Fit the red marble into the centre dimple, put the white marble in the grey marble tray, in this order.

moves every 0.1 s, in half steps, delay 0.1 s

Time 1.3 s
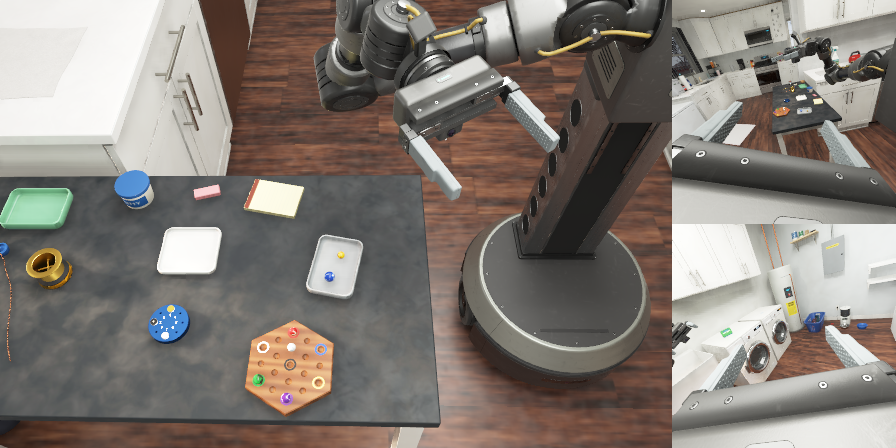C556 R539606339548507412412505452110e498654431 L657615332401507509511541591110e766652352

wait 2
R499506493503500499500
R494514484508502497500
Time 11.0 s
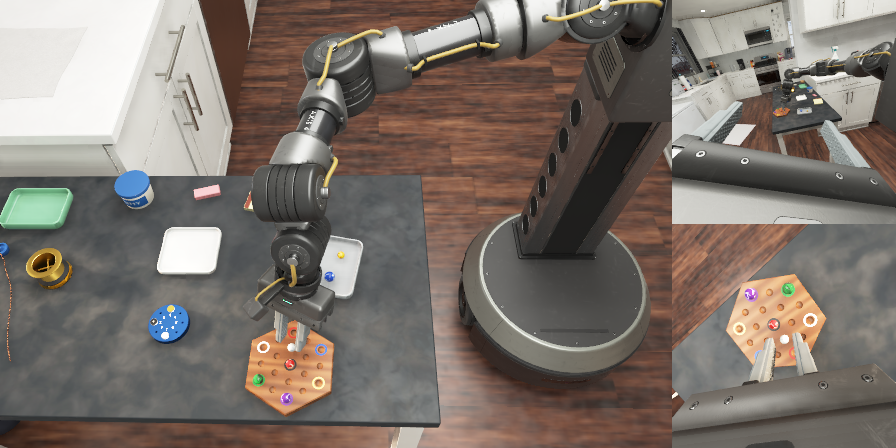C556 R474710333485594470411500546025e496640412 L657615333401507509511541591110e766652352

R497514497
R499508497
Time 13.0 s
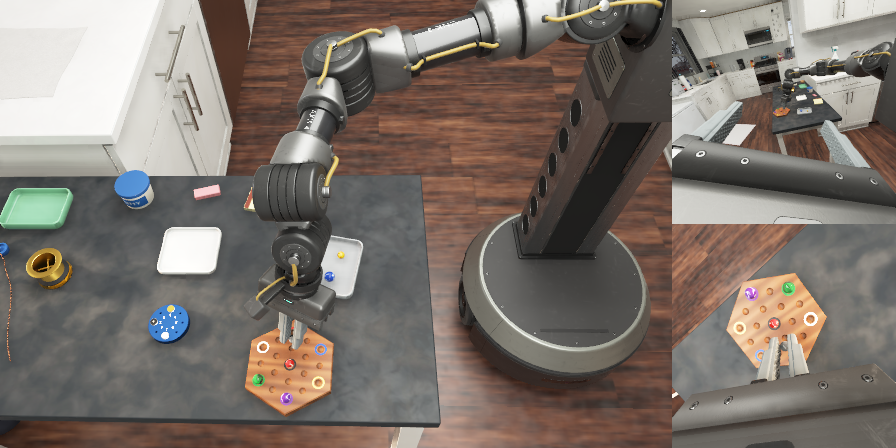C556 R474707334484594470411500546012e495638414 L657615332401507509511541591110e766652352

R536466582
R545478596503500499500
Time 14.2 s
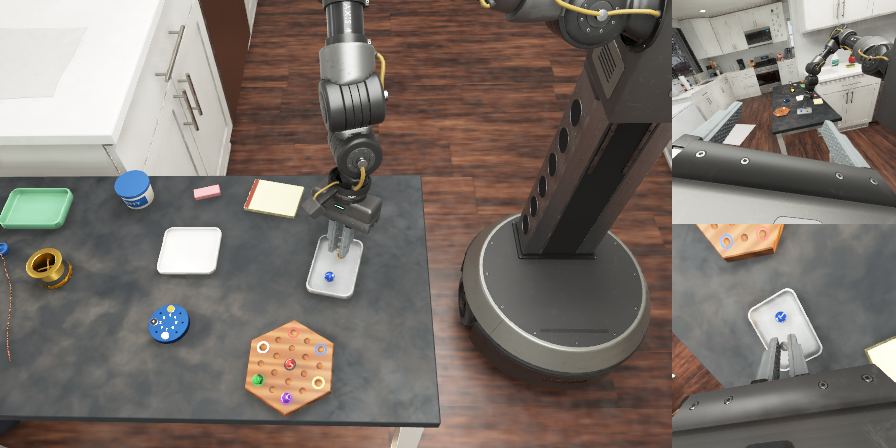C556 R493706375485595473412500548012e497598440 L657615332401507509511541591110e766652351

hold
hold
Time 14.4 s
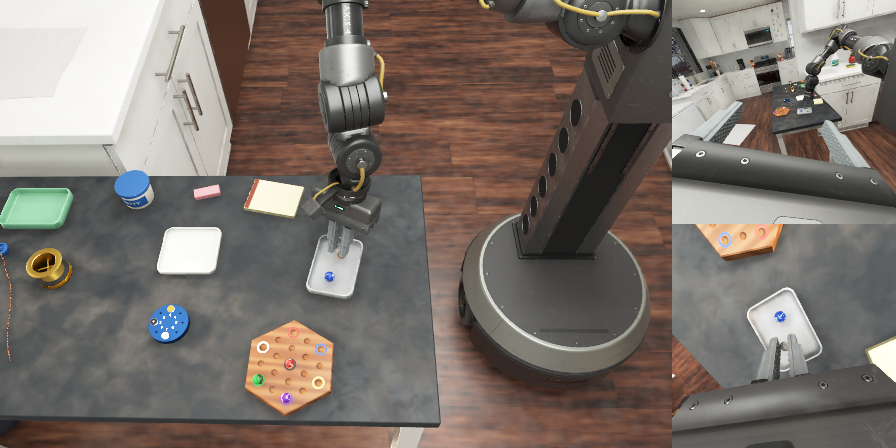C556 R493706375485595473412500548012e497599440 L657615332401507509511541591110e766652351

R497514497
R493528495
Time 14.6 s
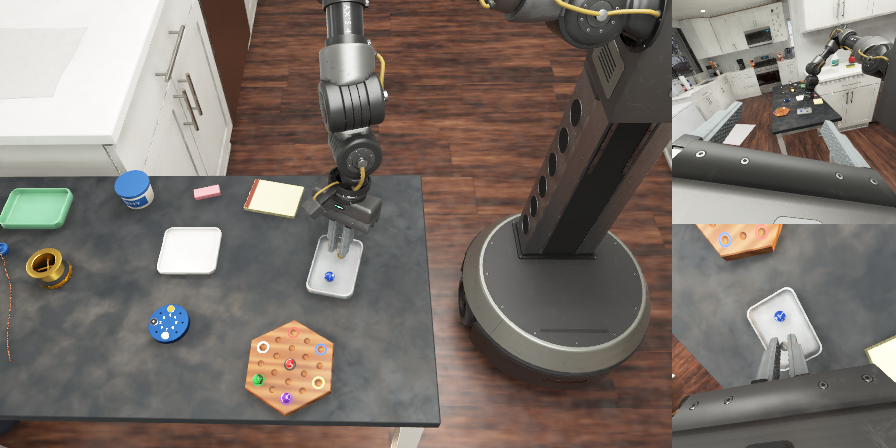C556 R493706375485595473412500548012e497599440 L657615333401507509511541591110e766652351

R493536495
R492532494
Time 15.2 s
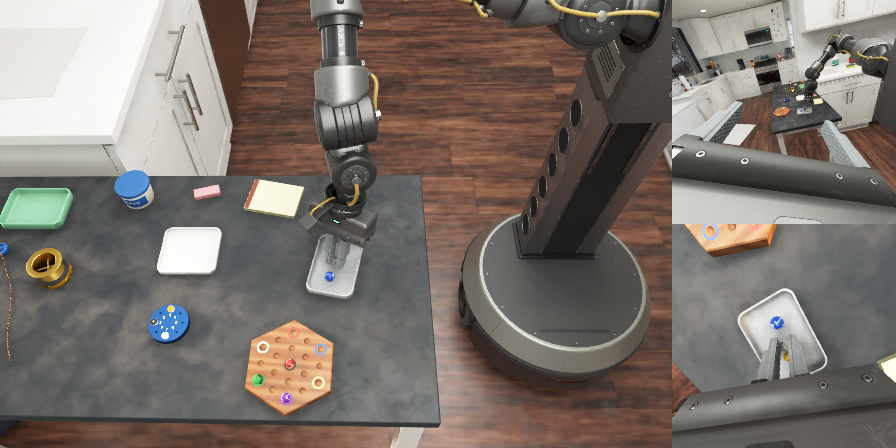C556 R491715374485595473412500548012e495605437 L657615332401507509511541591110e766652352

hold
hold
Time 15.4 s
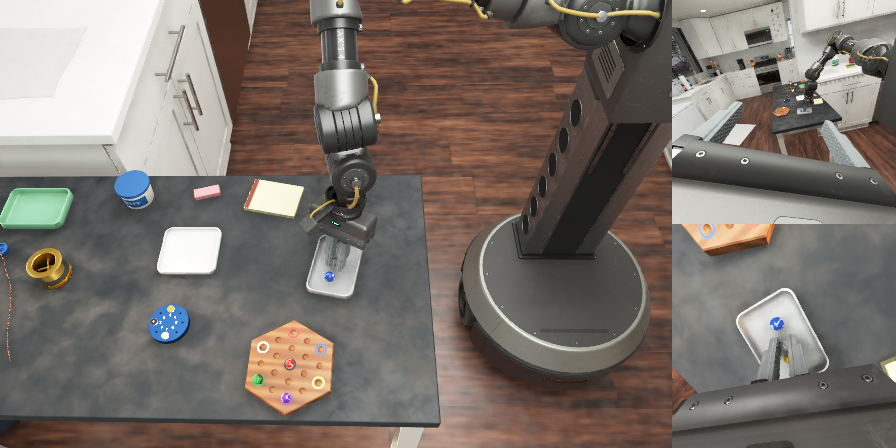C556 R491715373485595473412500548016e495606436 L657615332401507509511541591110e766652352

hold
hold
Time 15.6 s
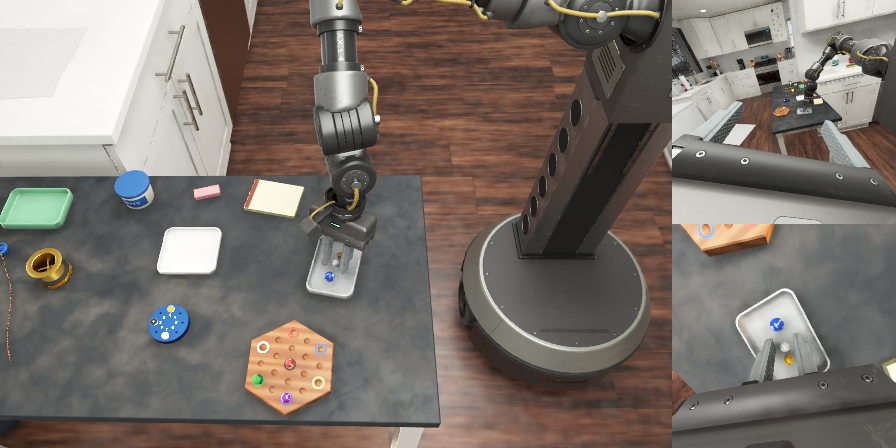C556 R491716373485595473412500548026e495606436 L657615332401507509511541591110e766652352

hold
R501490503
R504480506
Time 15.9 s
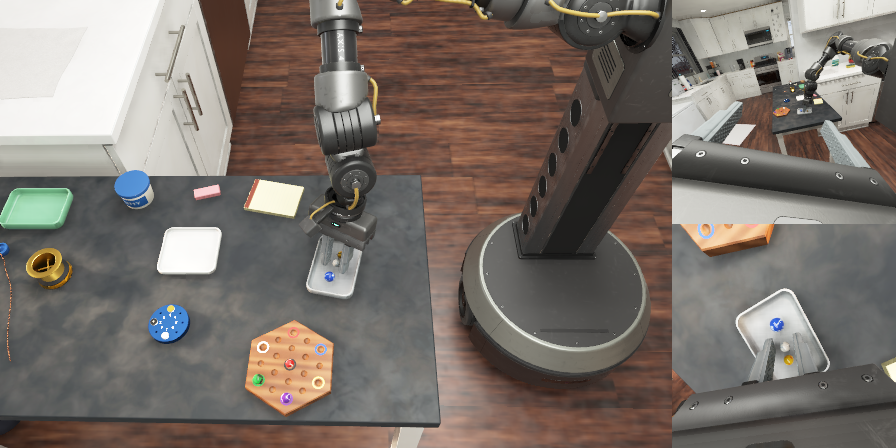C556 R491716373485595473412500548026e495606436 L657615332401507509511541591110e766652352

R506466511
R510454513500500500514
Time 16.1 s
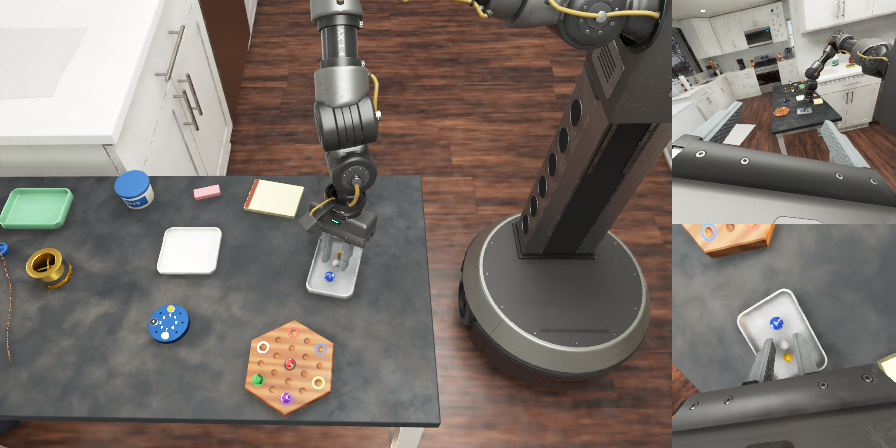C556 R491713374485595473413500548026e495605437 L657615332401507509511541591110e766652352

R508438512
R506428511500500500525
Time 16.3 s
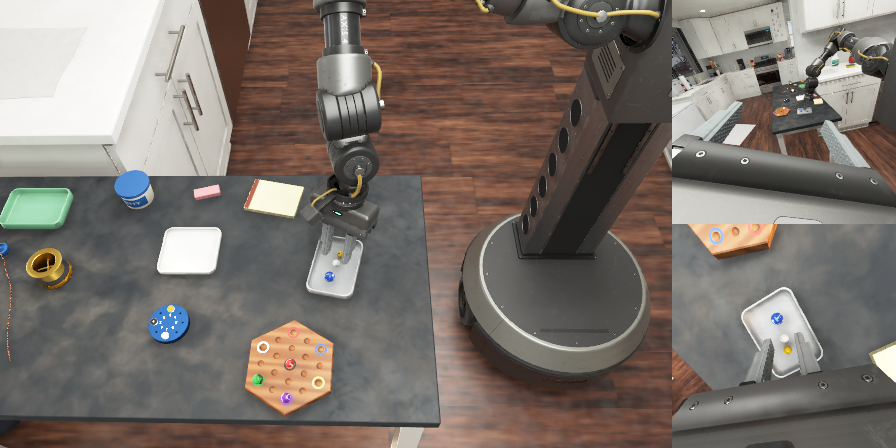C556 R492709375485595473413500548037e496601439 L657615332401507509511541591110e766652351

R504424511
R507432510500498500506
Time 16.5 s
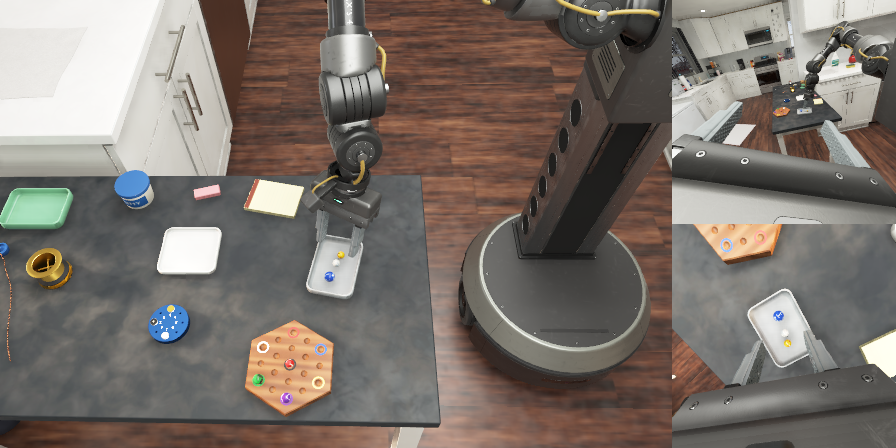C556 R493701376485595473413500549055e498596441 L657615332401507509511541591110e766652352

R506448507
R503466503
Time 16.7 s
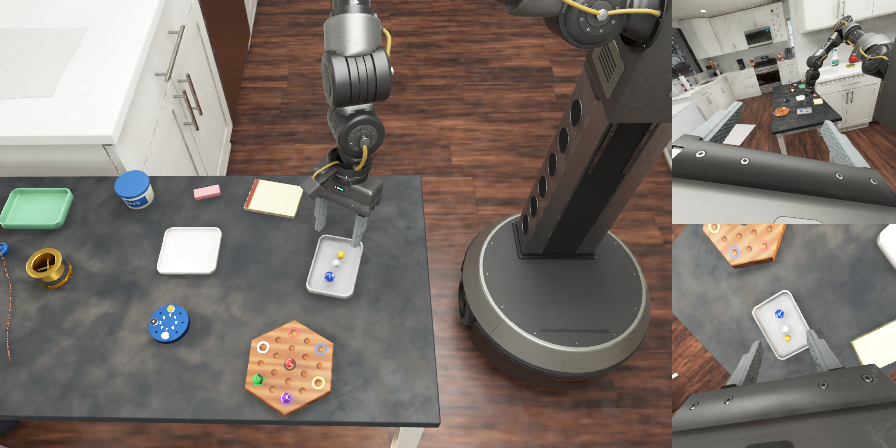C556 R493695377485595473412500548060e500591444 L657615332401507509511541591110e766652352

R501484503501500498500
hold
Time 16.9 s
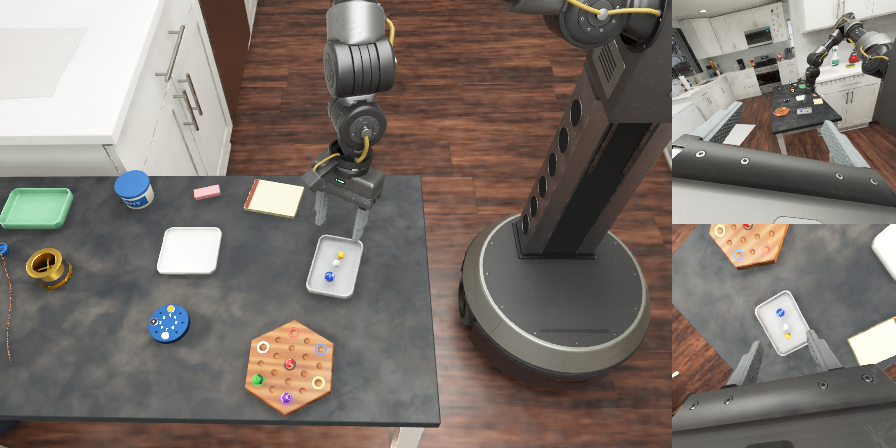C556 R494692378485595473412500548060e501588445 L657615333401507509511541591110e766652352

hold
hold
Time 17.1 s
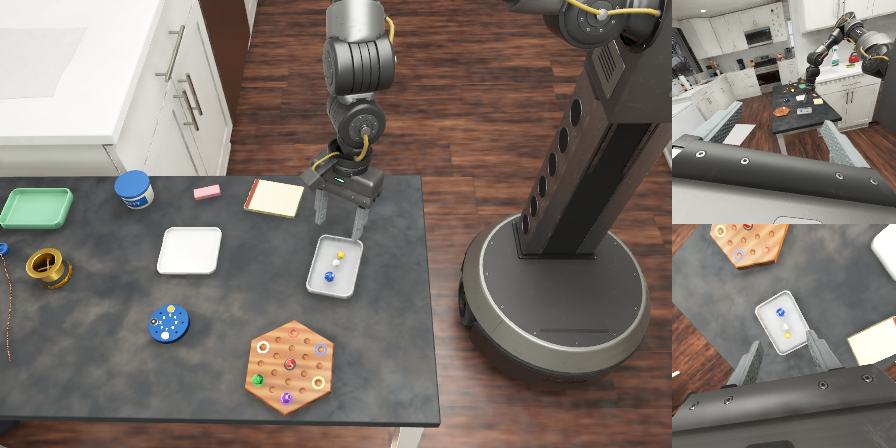C556 R494692378485595473412500548060e502587445 L657615332401507509511541591110e766652352

hold
hold
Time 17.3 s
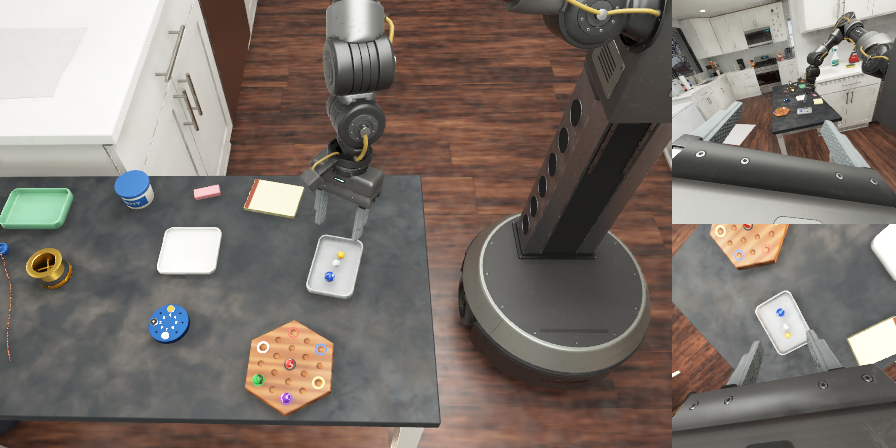C556 R494692378485595473412500548060e502587445 L657615332401507509511541591110e766652352

hold
hold
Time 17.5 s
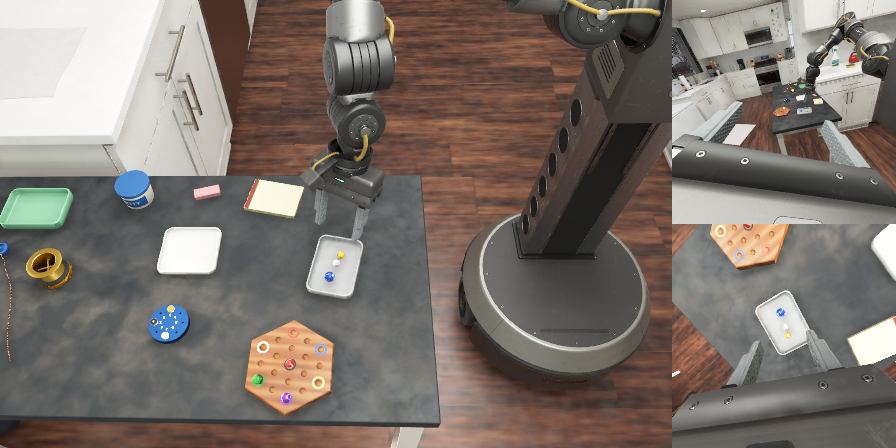C556 R494692378485595473412500548060e502587445 L657615332401507509511541591110e766652352

hold
hold
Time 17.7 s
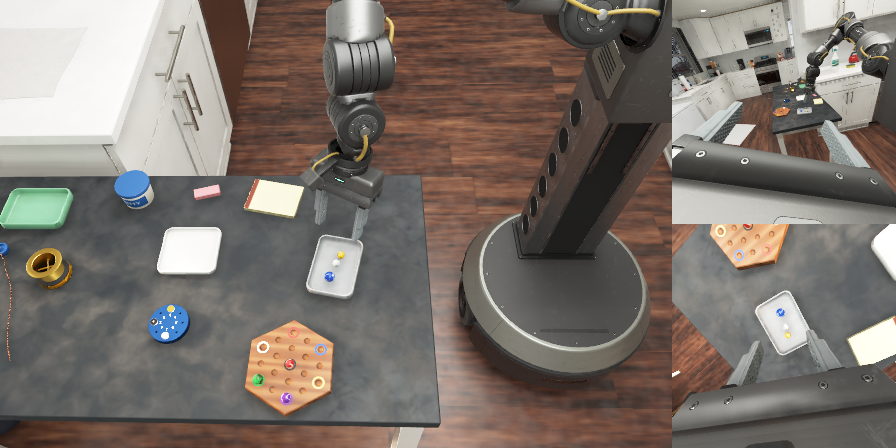C556 R494692378485595473412500548060e502587445 L657615332401507509511541591110e766652352

done
